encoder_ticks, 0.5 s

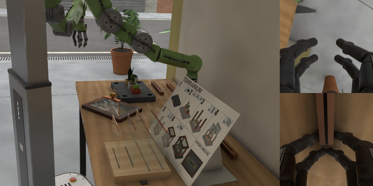R joints 17 31 14 29 154 88 -22, 576 -350 18, 0 0 -100, -93 36 0, 22, tips 19 -19 147, 18 20 147, -18 8 147, -18 -7 147. L joints 46 -2 45 71 115 154 -18, 381 506 203, 0 0 -100, -5 100 0, 33, tips 18 25 146, 18 -24 147, -18 -24 147, -18 25 147. Torso joints 838. Base. Camera -525 -1392 672, 56 75 -36, 81 -58 6
2244,2404,2205,2381,3803,3052,1796,22,19,-19,147,18,20,147,-18,8,147,-18,-7,147,2572,2030,2563,2858,3357,3799,1840,33,18,25,146,18,-24,147,-18,-24,147,-18,25,147,838,0,0,2048

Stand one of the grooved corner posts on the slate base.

2244,2344,2285,2427,3768,3136,1762,5,19,-11,145,18,9,144,-18,0,143,-18,0,143,2573,2030,2564,2859,3358,3799,1840,34,18,26,147,18,-25,147,-18,-25,147,-18,25,147,838,0,0,2048
